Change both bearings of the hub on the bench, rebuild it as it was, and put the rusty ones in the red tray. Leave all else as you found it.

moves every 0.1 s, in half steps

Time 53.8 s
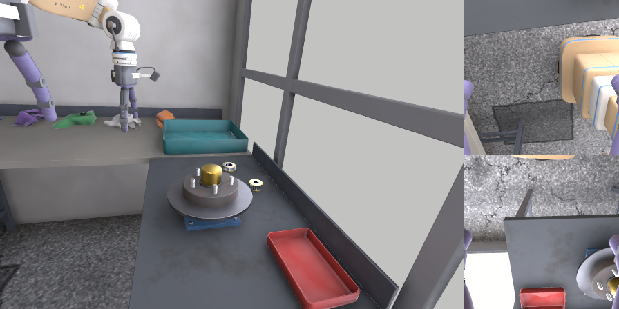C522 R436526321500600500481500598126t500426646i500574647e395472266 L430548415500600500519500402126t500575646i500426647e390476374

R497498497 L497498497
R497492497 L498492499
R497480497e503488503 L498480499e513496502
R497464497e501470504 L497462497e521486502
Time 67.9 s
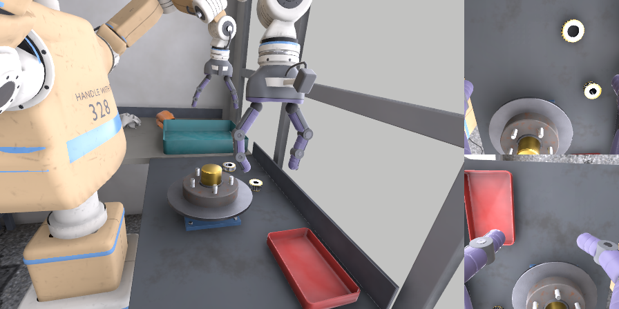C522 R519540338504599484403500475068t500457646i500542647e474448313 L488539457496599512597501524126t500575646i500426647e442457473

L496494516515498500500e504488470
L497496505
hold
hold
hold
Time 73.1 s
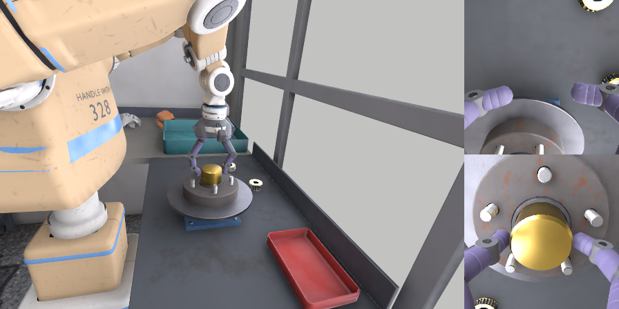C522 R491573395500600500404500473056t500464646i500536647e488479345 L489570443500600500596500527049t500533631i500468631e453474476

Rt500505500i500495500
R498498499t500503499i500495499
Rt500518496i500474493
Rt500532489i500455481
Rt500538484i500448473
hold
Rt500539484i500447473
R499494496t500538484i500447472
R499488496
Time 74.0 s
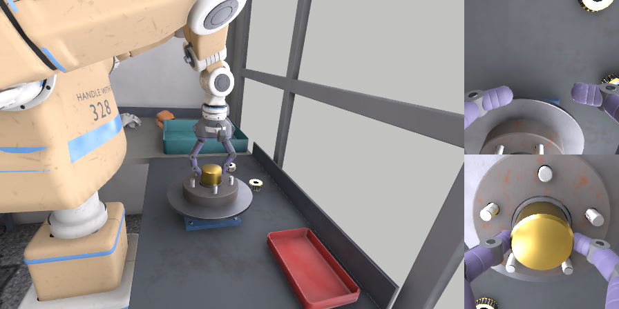C522 R491574396499600500404499473049t500467645i500533646e488479345 L489570443500600500596500527049t500533631i500468631e453474476

R497482497
R497478497
R497476497
R499482496
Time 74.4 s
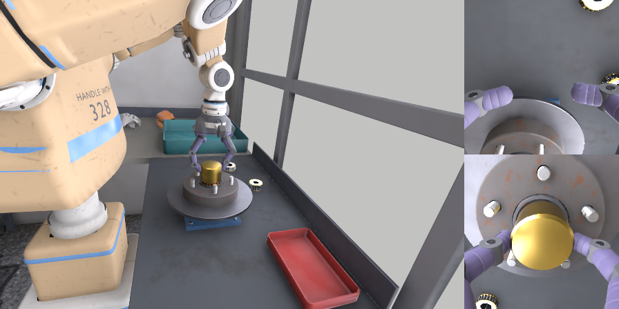C522 R491570396500600500404500473049t500467645i500533646e487477345 L489570443500600501596500527049t500533631i500468631e453474476

R499484498
hold
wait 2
R499498496
hold
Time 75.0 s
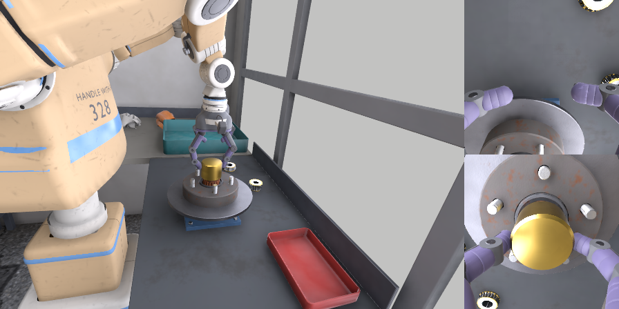C522 R491569396500600500404500473049t500467645i500533646e487476344 L489570443500600500596500527049t500533631i500468631e453474476

R498498494
R498498494
hold
hold
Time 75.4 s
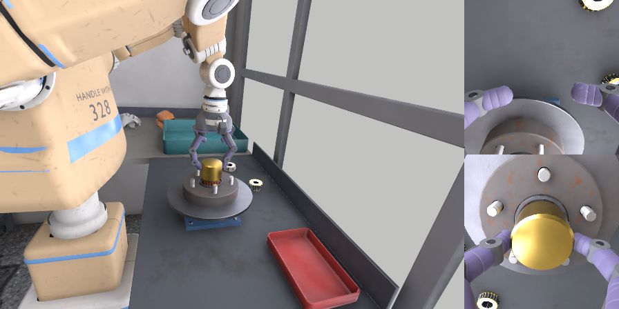C522 R491569395500600500404500473049t500467645i500533646e487476344 L489570443500600500596500527049t500533631i500468631e453474476

R499480498
R499462498t500536486i500449474 L498496494
R499448498t500535486i500450475 L498496480
R497450488t500534487i500451476 L501494460500502500500
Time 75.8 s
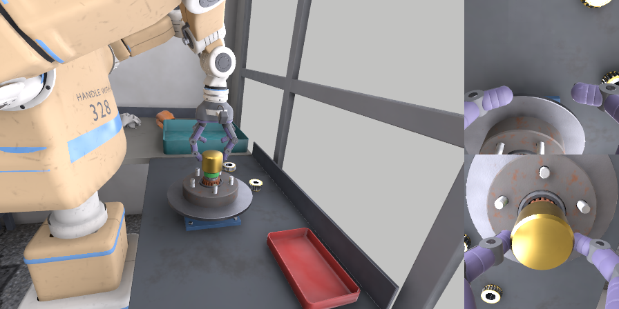C522 R492562395500600500404500473049t500467645i500533646e486473343 L489570441500600500596500527049t500533631i500468631e454474475

R490472451i500451477 L501492433e521496452
R481498414i500452477e529482427 L505490409e527494434
R479512400500498500500 L505488394
R481514408t500533488i500452478 L503490389
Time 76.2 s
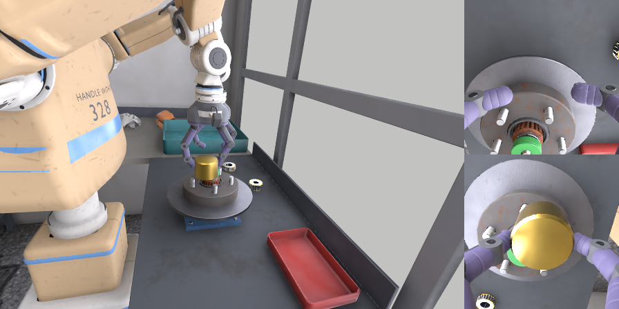C522 R489561382500600501404500473049t500467645i500533646e490469330 L490569425500600501596500526049t500533631i500468631e459473463

R483516428 L503490389
R486518444500498500500 L504490393
R486528444 L502494401
R486538439498498501500 L502502414
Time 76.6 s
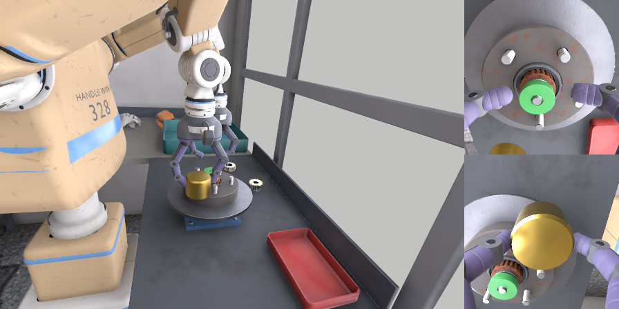C522 R486567366500600501404501471049t500467645i500533646e494470319 L491568401500600501596500526049t500533631i500468631e463475445

R489538449 L500520444
R491532461 L500538473
R489540464500498500500 L500546494
R489550462e516532485 L498540501
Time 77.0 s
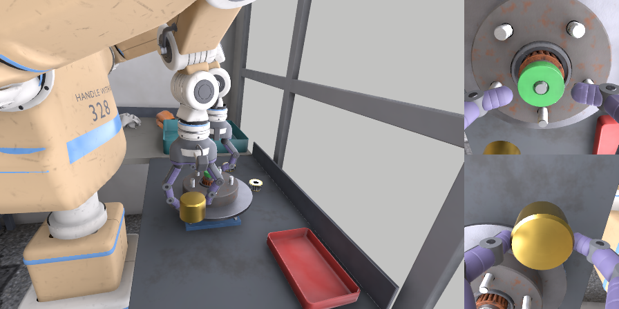C522 R484576357500600501405500470049t500467645i500533646e498475314 L492575395500600501596500526049t500533631i500468631e465480437

R488562460498498501500 L496524501
R489562464
R493554475500498500500
R493546483
